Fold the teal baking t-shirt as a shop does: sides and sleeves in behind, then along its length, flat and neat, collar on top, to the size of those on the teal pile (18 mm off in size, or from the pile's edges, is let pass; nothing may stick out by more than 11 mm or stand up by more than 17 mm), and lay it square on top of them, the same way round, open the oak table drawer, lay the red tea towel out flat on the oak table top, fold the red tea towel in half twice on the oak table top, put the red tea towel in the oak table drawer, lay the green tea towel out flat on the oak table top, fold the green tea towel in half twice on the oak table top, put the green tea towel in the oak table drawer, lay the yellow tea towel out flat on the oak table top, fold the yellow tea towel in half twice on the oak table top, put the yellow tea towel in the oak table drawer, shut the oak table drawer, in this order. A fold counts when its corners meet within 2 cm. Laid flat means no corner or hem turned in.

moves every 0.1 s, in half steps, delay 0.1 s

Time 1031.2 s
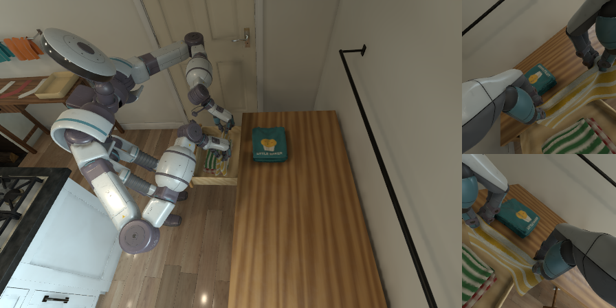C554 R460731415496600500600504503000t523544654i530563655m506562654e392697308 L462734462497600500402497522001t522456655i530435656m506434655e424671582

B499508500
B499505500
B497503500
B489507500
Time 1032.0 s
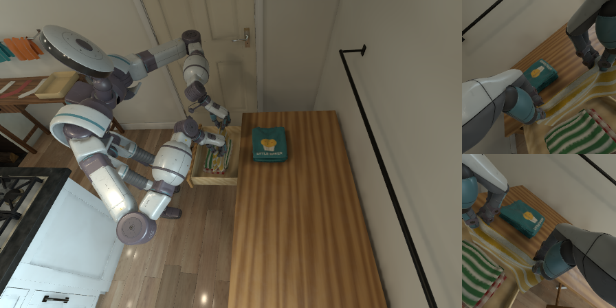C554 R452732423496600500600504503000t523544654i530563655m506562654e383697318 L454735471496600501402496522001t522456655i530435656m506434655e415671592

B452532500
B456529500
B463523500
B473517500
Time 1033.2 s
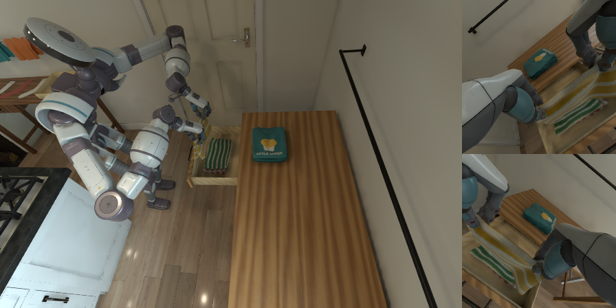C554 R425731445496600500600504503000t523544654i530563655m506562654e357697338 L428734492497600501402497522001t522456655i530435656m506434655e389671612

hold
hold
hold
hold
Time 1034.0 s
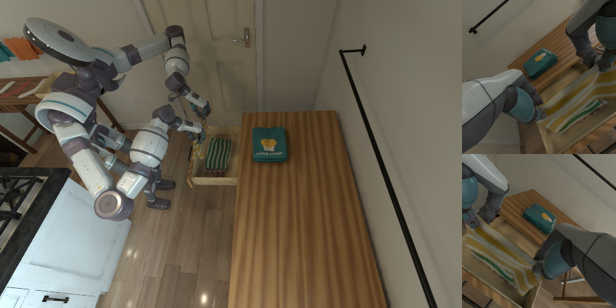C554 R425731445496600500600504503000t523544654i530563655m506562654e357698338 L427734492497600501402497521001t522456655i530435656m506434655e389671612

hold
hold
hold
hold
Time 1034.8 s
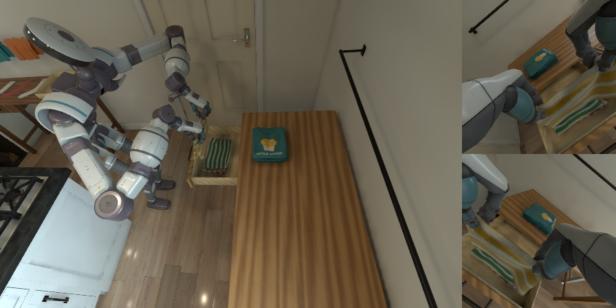C554 R425731445496600500600504503000t523544654i530563655m506562654e357698338 L427734492497600501402497521001t522456655i530435656m506434655e389671612

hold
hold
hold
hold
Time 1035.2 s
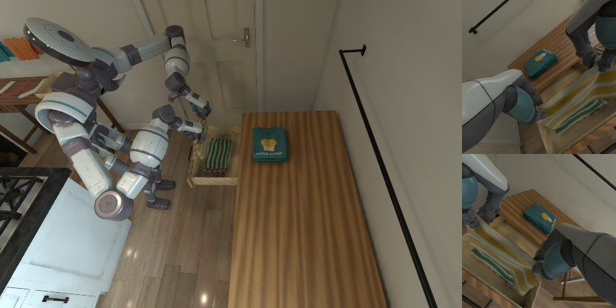C554 R425731445496600500600504503000t523544654i530563655m506562654e357698338 L427734492497600501402497521001t522456655i530435656m506434655e389671612

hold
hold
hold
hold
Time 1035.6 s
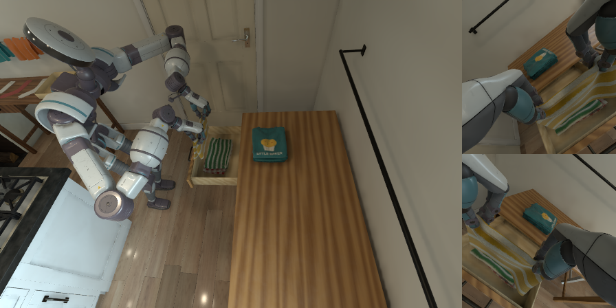C554 R425731445496600500600504503000t523544654i530563655m506562654e357698338 L427734492497600501402497521001t522456655i530435656m506434655e389671612

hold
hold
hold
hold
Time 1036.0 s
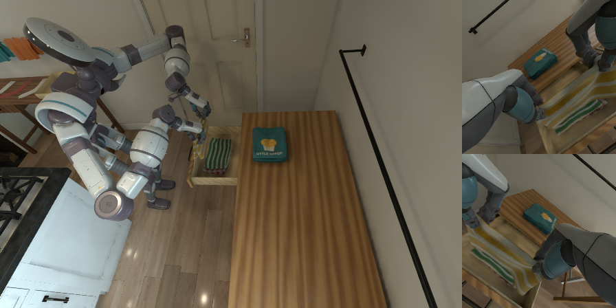C554 R425731445496600500600504503000t523544654i530563655m506562654e357698338 L427734492497600501402497521001t522456655i530435656m506434655e389671612

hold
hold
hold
R513502499500500496500 L513502499499500497500
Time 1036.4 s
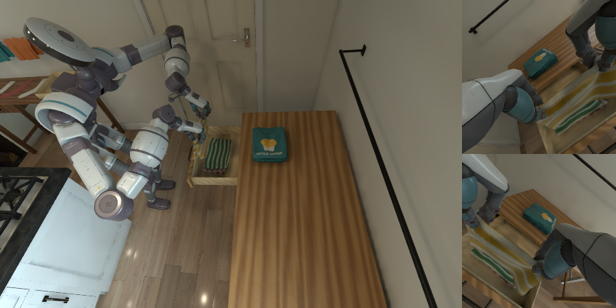C554 R425731445496600500600504503000t523544654i530563655m506562654e357698338 L427734492497600501402497521001t522456655i530435656m506434655e389671612

R525506497501500491500 L527506498498500492500
R543512497500500486500 L542512498497500486500
R554516497500500481500 L552516498496500483500
R557520496501500479500 L557520496496500481500e500518496
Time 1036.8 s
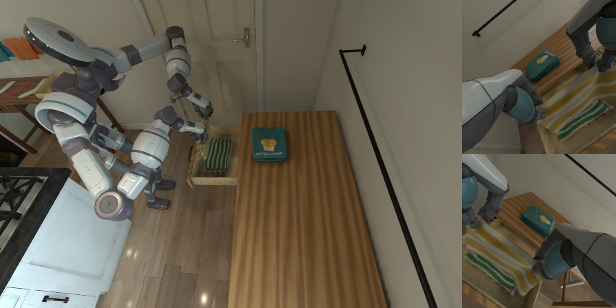C554 R432733444504600500600496503000t523544654i530563655m506562654e357700339 L434736491504600499402504521001t522456655i530435656m506434655e389674612

R558524495501500479500 L557522496494500480500e499518497
R555526495501500479500 L554522497494500480500e497522501
R554528497501500479500 L553526499496500481500e499528494
R554528497501498479500 L554526497496500481500e500528493
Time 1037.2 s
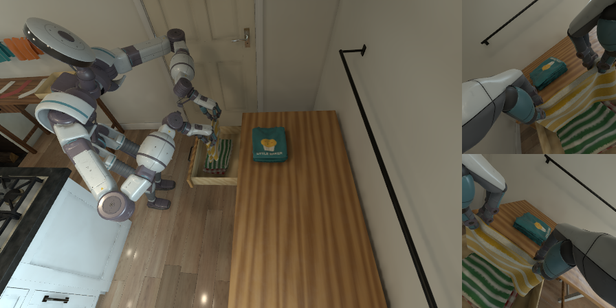C554 R444737443516599500599484503000t523544654i530563655m506562654e356703340 L445740491516599496404516521001t522456655i530435656m506434655e389677612

R554532497501498479500 L554530497495500482500e500530493
R552536498500500481500 L552534498495500482500e500532493
R552540498502500482500e498526511 L550538499495500482500e498534492
R552540498502500482500e496524509 L549538498496500483500e500534488
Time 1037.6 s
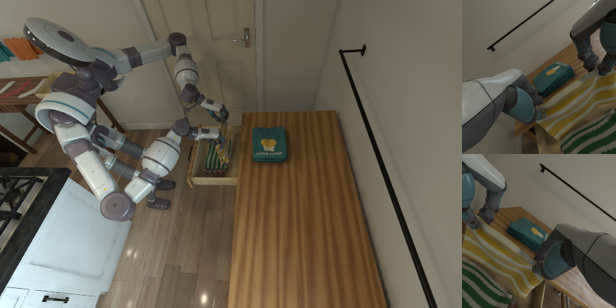C554 R456744443529596500596471503000t523544654i530563655m506562654e355708342 L457746490528596494406529520001t522456655i530435656m506434655e390683610

R548542495501500484500 L547540497498500484500e501534487
R545546496501500487500 L545544496497500486500e503536485
R543550497502500489500 L540548497496500488500e500536486
R530550498501500491500 L530548498e499534487
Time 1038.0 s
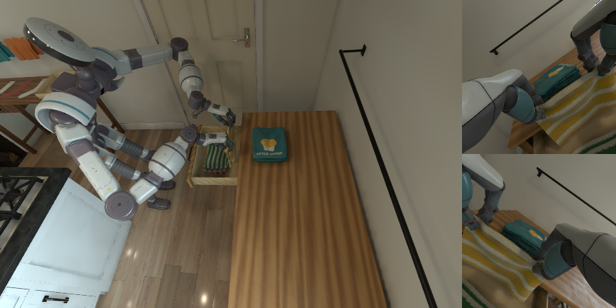C554 R467752442539592501592461503000t523544654i530563655m506562654e355713344 L468754489538592492410538520001t522456654i530435656m506434655e390689607

R520542499 L520542499499500494500e500528488
R510538499 L510534499e500522493
R507526500 L504524500e498516496
L502512501e497506501
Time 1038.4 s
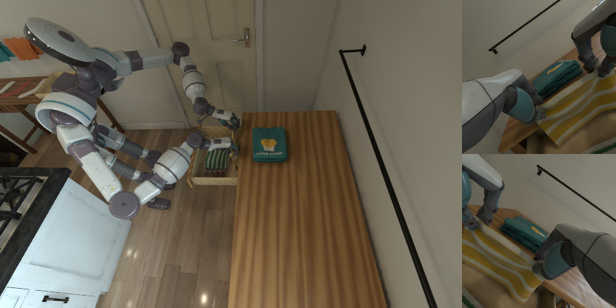C554 R472762441542591501591458503000t523544654i530563655m506562654e355718347 L472764488541591491411542520001t522456654i530435656m506434655e390695605

R500504500
hold
hold
hold
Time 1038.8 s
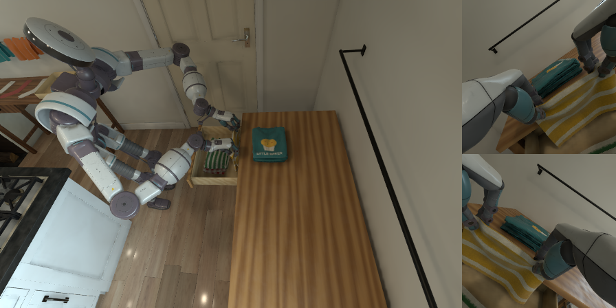C554 R472763441542591501591458503000t523544654i530563655m506562654e355719347 L473765489541591491411542519001t522456654i530435656m506434655e390696604

hold
hold
hold
hold
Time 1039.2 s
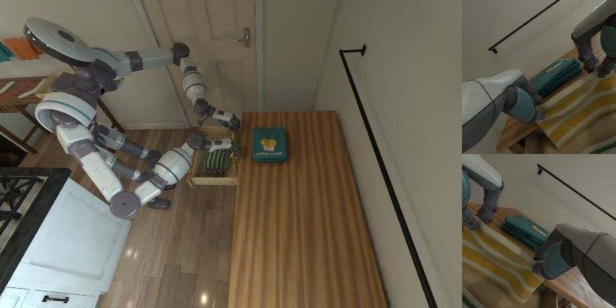C554 R472763441542591501591458503000t523544654i530563655m506562654e355719347 L473765489541591491411542519001t522456654i530435656m506434655e390696604

hold
R490504501 L493506500
R480508501 L484510502
R470512502 L473514504
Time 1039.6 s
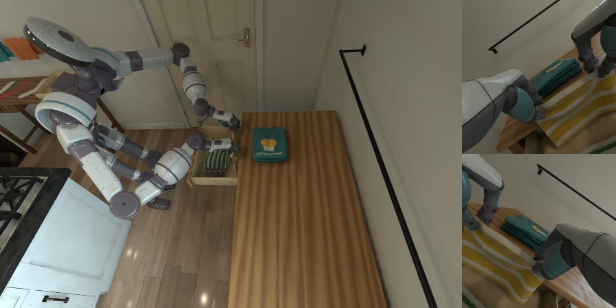C554 R472764441542591501591458503000t523544654i530563655m506562654e354719347 L472765489541591491411542519001t522456654i530435656m506434655e390696604

R465510503 L466514504
R460512503 L462514504e489508510
R457510503 L460512503e489506510
R457510503 L460512503e488508511
